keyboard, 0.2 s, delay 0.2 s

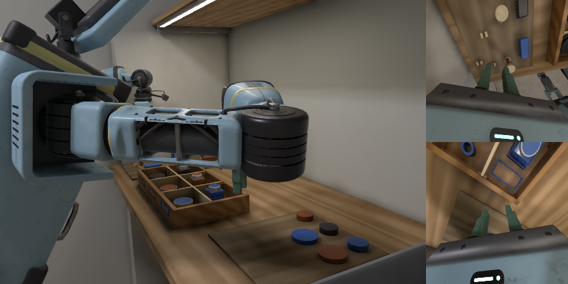R 57 264 772, 0 100 0, 34 0 94, 36. L -276 203 1299, 0 100 0, -3 0 -100, 24. Base. Camera 358, -1 19 98, 100 4 0

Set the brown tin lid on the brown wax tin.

R> d30 f3 s34
